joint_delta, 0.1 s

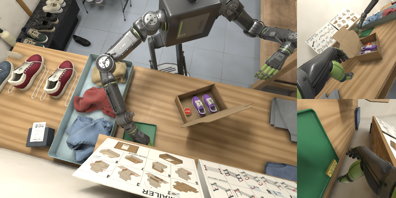R joints 67 66 -83 72 119 -21 -98, 617 -450 96, 63 -30 -72, 45 89 2, 87, tips 15 -4 124, 21 98 126, 4 98 125, -12 98 122, -27 97 106. L joints 14 49 17 107 101 -85 -42, 423 306 233, 20 -35 -91, -45 79 -41, 49, tips 15 -15 124, 21 -79 125, 4 -79 125, -12 -80 121, -27 -81 109. Torso joints 432. Base. Camera 685 -418 1078, -33 9 -94, 29 96 -1

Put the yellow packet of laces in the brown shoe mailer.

R455458555422552473404501t500500500i500500500m500500500r500500500l500502500 L500500500500500500500499t500500500i500500500m500500500r500500500l500501500 B500500500
